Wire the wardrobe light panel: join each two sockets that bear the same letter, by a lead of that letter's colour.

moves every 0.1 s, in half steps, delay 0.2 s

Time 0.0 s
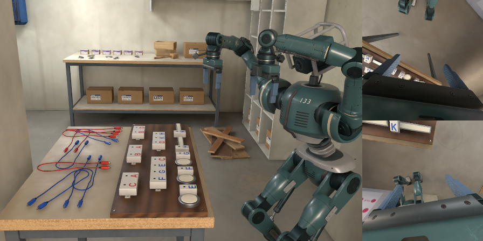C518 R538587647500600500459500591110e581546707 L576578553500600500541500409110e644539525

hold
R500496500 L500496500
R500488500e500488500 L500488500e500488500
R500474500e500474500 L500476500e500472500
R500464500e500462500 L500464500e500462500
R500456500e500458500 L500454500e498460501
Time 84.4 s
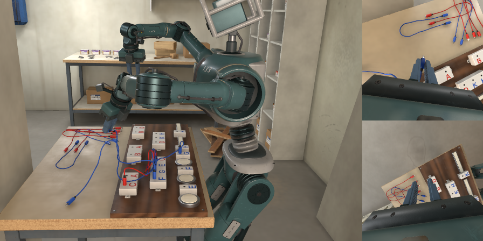C518 R447576636505597526598500481026e498526673 L438605534464591520548500588011e485545454

L583490437486472458500e526478480
L584496436488472457500e528488475
L585498433488472457500
L585502433490472458500
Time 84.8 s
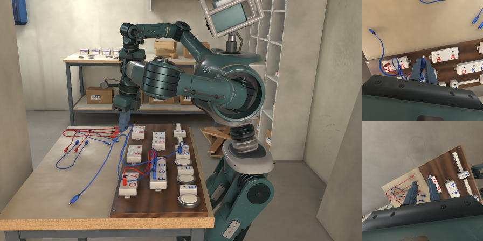C518 R447576636505597526598500481026e498526673 L456601521491600503529499596011e490540449

L586506435492470457500
L586508435496470455500
L588512434498472456500
L588516434501472457500
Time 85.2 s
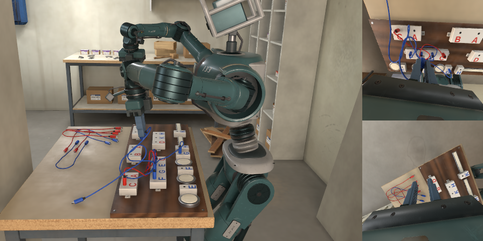C518 R447576636505597526598500481026e498526673 L475601506523597499507500600011e499544440

L587522437503472456500
L583532441504472458500
L571552449505476464500
L556568459506482472500
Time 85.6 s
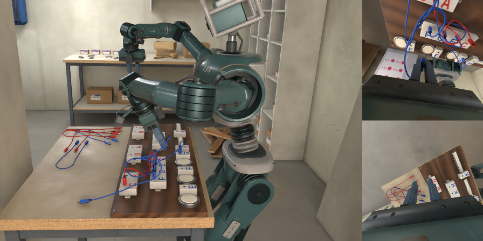C518 R447576636505597526598500481026e498526673 L494605492552585508486499599011e515553430

L534570474503488483500e527522491
L516562488500494491500
L504548496
L502536499
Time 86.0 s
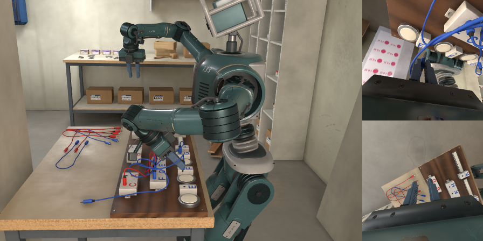C518 R447576635505597526598500481026e498526673 L505619485565573518473500596011e522559427

L500518500
hold
hold
L500500500
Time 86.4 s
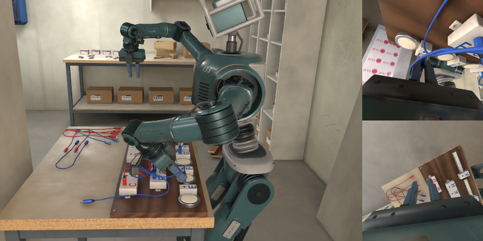C518 R447576636505597526598500481026e498526673 L505625484566573518473500596011e521560427

L499504498
L501506497
L501508497
L500508500
L500508500
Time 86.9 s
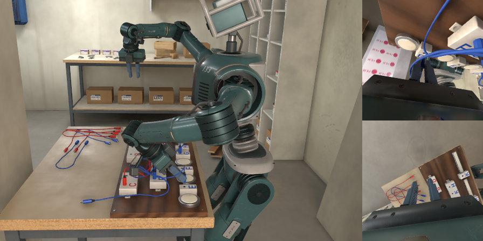C518 R447576636505597526598500481026e498526673 L505626484566573518473500596011e521560427

L500510500
L500510500
L500510500
L500510500
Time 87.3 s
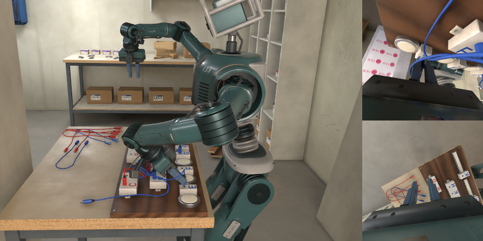C518 R447576636505597526598500481026e498526673 L505628484566573518473500596012e521561427

L500512500
L500514500
L500516500
L500516500
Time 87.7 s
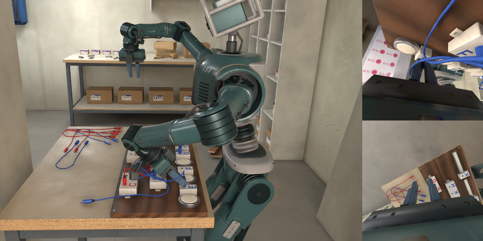C518 R447576636505597526598500481026e498526673 L505630484566573518473500596011e520561427

L500516500
hold
hold
L500508500501500502500
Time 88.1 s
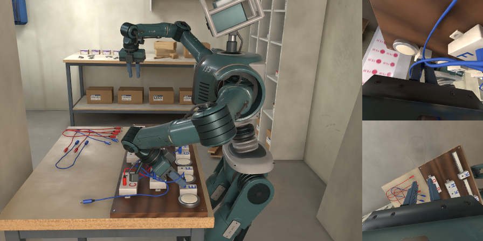C518 R447576636505597525598500481026e498526673 L505630484567572518474500596011e519561428

L500502500501500502515
L501500502
hold
L500498500500500500500
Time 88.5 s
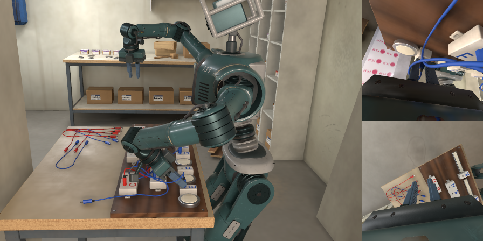C518 R447576636505597526598500481026e498526673 L505631484567572518474500596024e519562428

L496498497
L484494495
L469488491
L454476487499500503500
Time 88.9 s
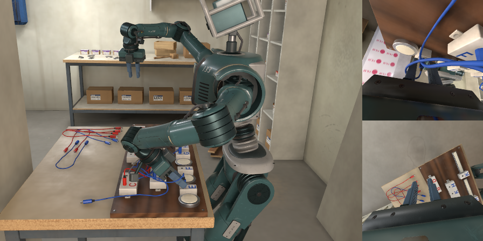C518 R447576636505597526598500481026e498526673 L504630484567572518474500596026e519561428

L442464486499500507500
L435450485495502518500e487472506
L429438486491502531500
L425438488488504539500
